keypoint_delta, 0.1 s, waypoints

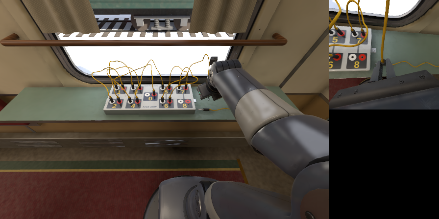R 192 398 429, 13 83 54, 93 -30 23, 13. Base. Head 0 50. Camera 521, 0 76 65, 100 0 0

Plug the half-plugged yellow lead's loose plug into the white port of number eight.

R476502493499495507477505499 B500500500
